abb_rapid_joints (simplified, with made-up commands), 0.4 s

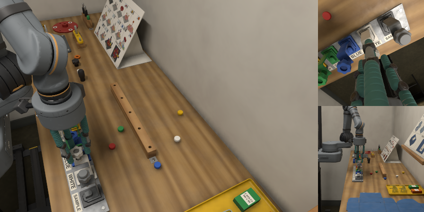R joints -26 84 -2 141 -12 46 -83, 311 -105 144, 1 0 -100, 23 -97 0, 41. Torso joints 779. Base. Camera 318 -529 672, 36 63 -69, 89 -46 4
MoveAbsJ [-26.0,84.1,-1.6,141.3,-11.9,46.5,-83.4], v10, fine, tool0;
g_MoveTo 40.6;
Set_torso [779.4];
Set_base [0.0,0.0,0.0];

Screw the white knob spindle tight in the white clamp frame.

MoveAbsJ [-24.4,82.2,-2.2,142.0,-12.1,46.7,-110.0], v20, fine, tool0;
g_MoveTo 26.6;
